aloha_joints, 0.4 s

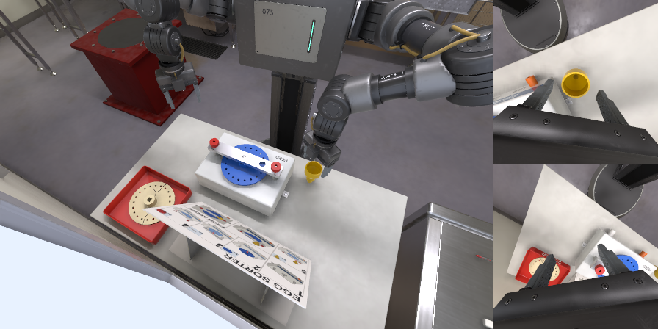R joints 127 41 -113 136 -72 20 144, 392 -264 256, 0 0 -100, -63 78 0, 80. L joints 110 25 -125 130 -58 -2 -30, 401 199 119, 0 0 -100, 63 78 0, 82. Torso joints 756. Base. Camera 867 177 787, -49 -24 -84, -36 93 -6
[1.925, 0.443, -2.186, 2.277, -1.017, -0.030, -0.530, 0.74, 2.215, 0.720, -1.969, 2.379, -1.257, 0.356, 2.513, 0.73, 0.756, 0.000, 0.000, 0.000]

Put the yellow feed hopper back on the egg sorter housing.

[1.894, 0.439, -2.194, 2.263, -1.013, -0.058, -0.542, 0.74, 2.214, 0.719, -1.969, 2.377, -1.257, 0.356, 2.512, 0.73, 0.756, 0.000, 0.000, 0.000]
